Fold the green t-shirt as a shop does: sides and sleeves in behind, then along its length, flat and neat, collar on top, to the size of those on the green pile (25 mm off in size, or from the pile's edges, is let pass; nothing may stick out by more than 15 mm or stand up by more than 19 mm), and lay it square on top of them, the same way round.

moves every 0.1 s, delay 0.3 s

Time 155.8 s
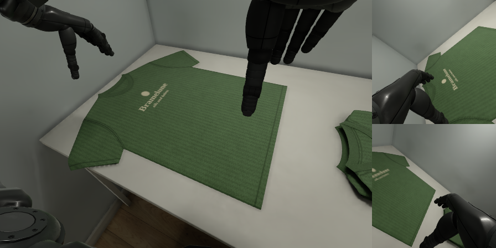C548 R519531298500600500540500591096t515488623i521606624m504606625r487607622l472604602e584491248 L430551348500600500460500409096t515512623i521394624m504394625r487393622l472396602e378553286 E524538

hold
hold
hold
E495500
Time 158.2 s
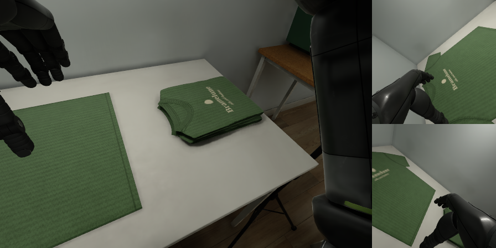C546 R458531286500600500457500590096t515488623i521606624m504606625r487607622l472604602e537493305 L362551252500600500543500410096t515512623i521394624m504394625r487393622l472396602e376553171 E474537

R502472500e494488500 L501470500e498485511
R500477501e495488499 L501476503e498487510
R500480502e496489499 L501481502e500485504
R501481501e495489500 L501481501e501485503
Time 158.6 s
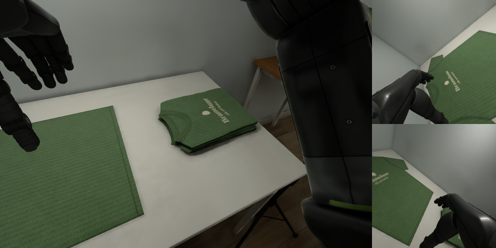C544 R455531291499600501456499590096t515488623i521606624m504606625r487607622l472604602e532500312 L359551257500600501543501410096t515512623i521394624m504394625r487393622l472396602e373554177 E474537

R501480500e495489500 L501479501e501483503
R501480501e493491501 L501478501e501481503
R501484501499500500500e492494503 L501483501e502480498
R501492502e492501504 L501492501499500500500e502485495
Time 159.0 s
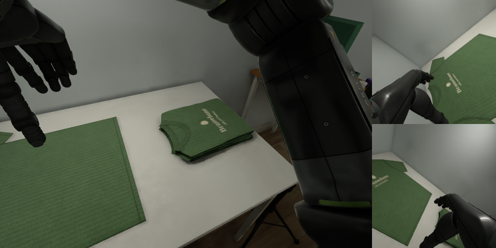C542 R453533296500600501456499590096t515488623i521606624m504606625r487607622l472604602e529506316 L357553261500600501543501410096t515512623i521394624m504394625r487393622l472396602e372557182 E474537

Re493505503
R501501501 L501500501
hold
hold
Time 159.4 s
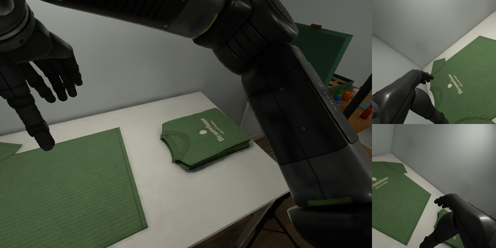C540 R452537299500600500456500590096t515488623i521606624m504606625r487607622l472604602e525513320 L356557264500600500543500410096t515512623i521394624m504394625r487393622l472396602e371559185 E474537

hold
B500501498
B498507486
B495517468
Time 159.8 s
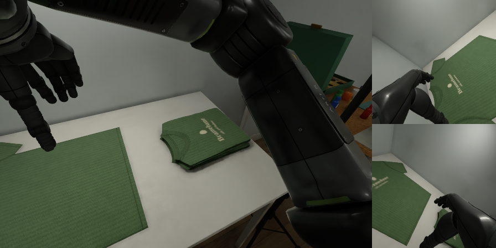C541 R452537299500600500456500590096t515488623i521606624m504606625r487607622l472604602e525513320 L356556264500600500543500410096t515512623i521394624m504394625r487393622l472396602e371559184 E474537

B492525453
B491529446
B492527450
B494521461
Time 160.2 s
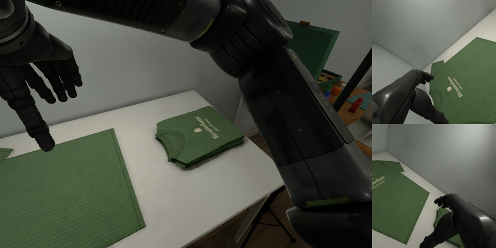C541 R451537299500600499456500590096t515488623i521606624m504606625r487607622l472604602e523513319 L355556264500600500543500410096t515512623i521394624m504394625r487393622l472396602e370559183 E474537

B497511480
L505497505500500500500
hold
hold
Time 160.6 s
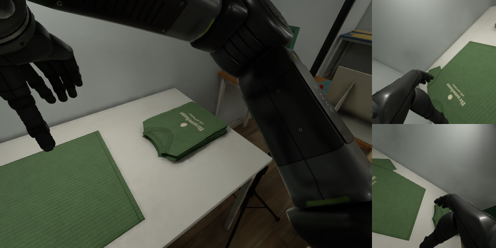C540 R452537299500600500456500590096t515488623i521606624m504606625r487607622l472604602e526513322 L356557265500600500544500410096t515512623i521394624m504394625r487393622l472396602e372559186 E474537

hold
hold
hold
hold
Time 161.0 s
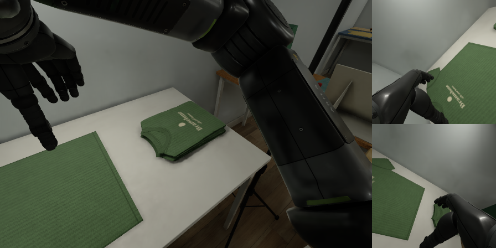C541 R452537299500600500456500590096t515488623i521606624m504606625r487607622l472604602e524513320 L356556264500600500543500410096t515512623i521394624m504394625r487393622l472396602e370559184 E474537

R503499501500500500500
hold
hold
hold
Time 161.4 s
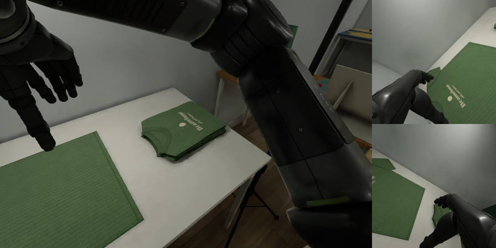C540 R452537299500600500456500590096t515488623i521606624m504606625r487607622l472604602e525513320 L356556265500600500544500410096t515512623i521394624m504394625r487393622l472396602e371559185 E474537

E510501
E534504
E567509
E600514
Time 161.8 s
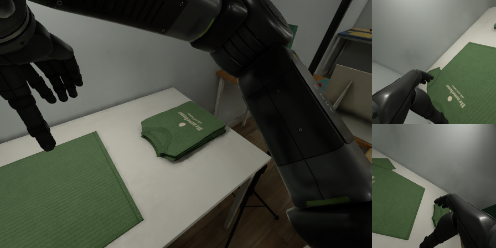C541 R452537299500600500457500590096t515488623i521606624m504606625r487607622l472604602e525513320 L356556266500600500543500410096t515512623i521394624m504394625r487393622l472396602e371559186 E475537

E626517
E640519
E642519
E631518
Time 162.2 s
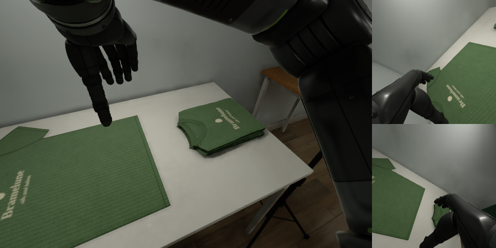C544 R482535313500600500492500600096t515488623i521606624m504606625r487607622l472604602e557512306 L380555315500600500508500400096t515512623i521394624m504394625r487393622l472396602e365558235 E496540

E609515
E576510
hold
hold
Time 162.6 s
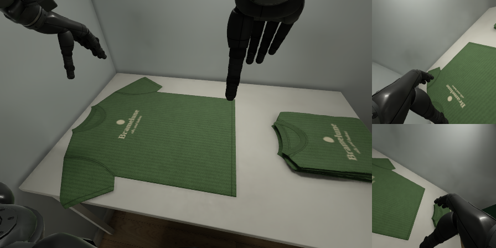C548 R531534310500600500548500588096t515488623i521606624m504606625r487607622l472604602e591510263 L448553368500600500452500412096t515512623i521394624m504394625r487393622l472396602e391556309 E529545

hold
hold
hold
hold
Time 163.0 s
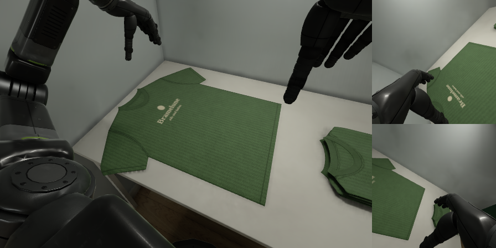C549 R543533305500600500560500580096t515488623i521606624m504606625r487607622l472604602e595510250 L468553375500600500440500420096t515512623i521394624m504394625r487393622l472396602e404556325 E537546

hold
R502504500t500505501i500495501m500495500r500495500l500497502 L497502500t500495501i500505501m500505500r500505500l500503502
R504509501500499500500t500510501i500490501m500489500r500489500l500492504e503500497 L493505501500499500500t500490501i500510501m500511500r500511500l500508504
R505515502t500511501i500488501m500488500r500488500l500491504e506498493 L488507501t500489501i500512501m500512500r500512500l500509505
R506517502500499500500t500513500i500488500m500488500r500488500l501492504e506497492 L488508501501499501500t500487500i500512500m500512500r500512500l501508504e472464472
R507522502500498500500t500512500i500489500m500488500r500488500l501494503e507497491 L484511502501499502500t500488500i500511500m500512500r500512500l501507503e469450462
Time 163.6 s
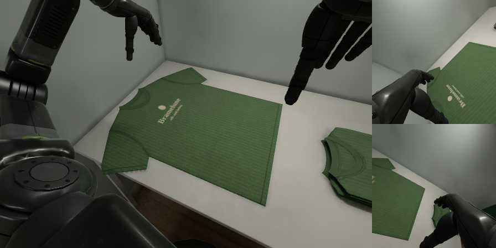C549 R543535306500600500560500580093t515493624i521600625m504602625r488602622l472601604e596510250 L467554375500600500440500420093t515507624i521400625m504399625r488398622l472399604e402555323 E537546

R509529504500497500500t500512500i500489500m500488500r500488500l500491503e508497489 L478516504501498501500t500488500i500511500m500512500r500512500l501509502e473451461
R511534505t500507500i500490500m500489500r500490500l500491502e509501492 L474519505501496500500t500493500i500510500m500511500r500510500l500511502e480462463
R511534506501498500500t500505500i500495500m500495500r500495500l500495501e509510498 L474521505501496501500t500495500i500505500m500505500r500505500l500506500
R510534506500497500500t500504500i500497500m500497500r500497500l500501499e510517502 L476522505501497501500t500496500i500503500m500503500r500503500l500504500
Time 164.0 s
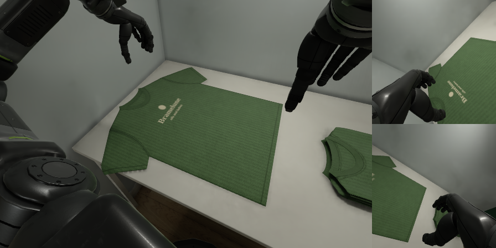C549 R546543307500600500558500582067t515506624i521587626m504588625r488588622l473593608e598509247 L461559376498600500441499419066t515494624i521413626m504412625r488412622l473408608e394544314 E537546

R510534506500497500500t500505500i500498500l499499498e510520503 L477522505501498501500t500495500i500502500l500502500
R510534505500497500500t501516498i500492499m500495499e509520503 L478522504501497501500t501484498i500508499m500505499
R509534505t500502500i500498500m500499500l499502498e508519503 L479522503501497502500t500498500i500502500m500501500
R509533504501497500500t500497500i500502500l500501499 L480522503501497502500t500503500i500498500
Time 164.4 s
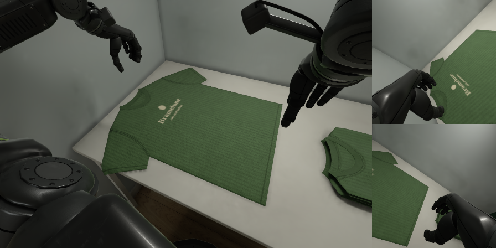C549 R550559310500600500554500584051t515514624i521580626m504580625r488580622l473583611e603515245 L450569379497600502445500416051t515486624i521420626m504420625r488419622l473417609e387531300 E537546

R509533504e509527504 L481524503
R509532504500497500500e509527503 L482523503501497501500
R508532504500497500500e507522502 L484523503501497501500
R508531504500497500500e505518500 L484524503501497502500e500498498
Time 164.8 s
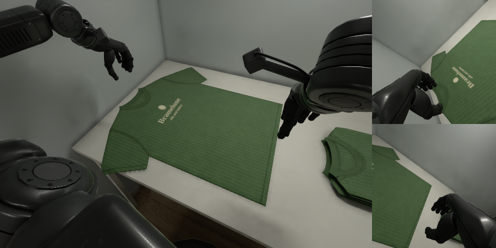C549 R553573312500600500551500586048t515516624i521579625m504579625r488580622l473583609e607524246 L441579381495600502449500414048t515484624i521421625m504421625r488420622l473418609e385528295 E537546

R507531503500498500500e505518500 L484525502501497502500e500500498
R507531503500498500500e506520500 L486525501
R507530502501497500500e505518499 L487524502501497501500
R506531502500497500500e505518499 L488524502501497501500
